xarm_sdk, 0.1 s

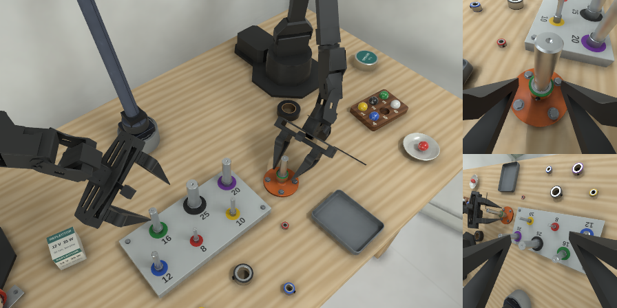R 300 -122 215, 29 52 -80, 30 -85 -44, 66. L 325 194 39, 13 -74 -66, -98 -19 1, 48. Camera 668 -260 807, -47 40 -79, 65 76 0
right.set_servo_cartesian([299.9, -122.1, 214.8, -151.1, -23.3, 6.9])
right.set_gripper_position(850)
left.set_servo_cartesian([324.8, 194.3, 39.0, 178.9, -48.9, -78.5])
left.set_gripper_position(618)

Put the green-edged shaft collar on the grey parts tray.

right.set_servo_cartesian([299.9, -122.0, 214.9, -151.1, -23.3, 6.9])
left.set_servo_cartesian([325.2, 193.5, 38.2, 178.9, -48.9, -78.5])
left.set_gripper_position(607)
